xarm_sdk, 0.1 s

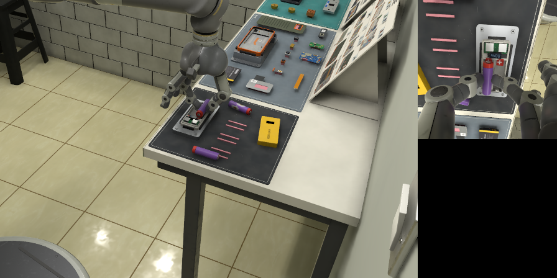R 544 -334 48, 0 -5 -100, -20 98 -5, 11, tips 0 -18 175, 30 95 177, 0 16 177, -30 94 177. Camera -306 -854 751, 67 39 -63, 55 -83 7
arm.set_servo_cartesian([543.6, -334.5, 48.3, -177.3, -0.4, -168.5])
arm.set_gripper_position(60)
arm.move_thumb(0.0, -17.9, 175.3)
arm.move_index(30.3, 94.6, 176.6)
arm.move_middle(0.0, 16.2, 177.3)
arm.move_ring(-30.3, 94.2, 176.6)

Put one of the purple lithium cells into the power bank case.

arm.set_servo_cartesian([543.7, -334.5, 45.1, -177.2, -0.4, -168.5])
arm.set_gripper_position(3)
arm.move_thumb(0.0, -2.0, 168.9)
arm.move_index(30.3, 94.5, 176.7)
arm.move_middle(0.0, -8.3, 166.5)
arm.move_ring(-30.3, 94.1, 176.7)
